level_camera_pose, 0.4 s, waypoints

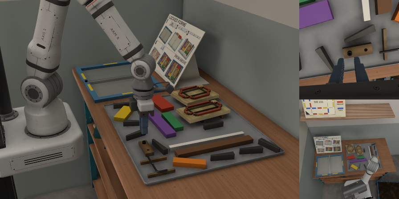R -24 614 1057, -1 100 1, 23 1 -97, 21. Base. Camera 692, 0 43 90, 100 1 0
R494654514499600501523501403021 B500500500

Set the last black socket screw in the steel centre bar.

R494665514499600500523501403021
